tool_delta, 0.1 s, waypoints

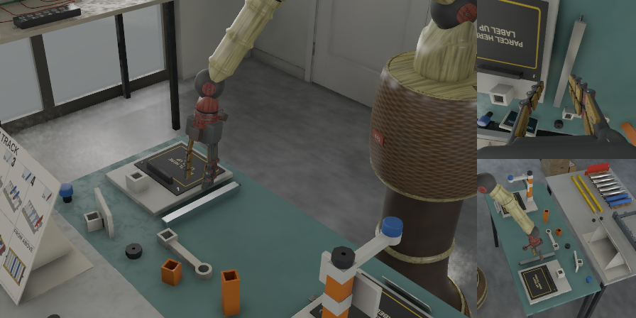R -106 953 1370, -13 98 -11, 83 5 -56, 59. Base. Camera 1050, 1 55 84, 100 -1 0

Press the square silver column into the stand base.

R501526516500497527500 B500500500
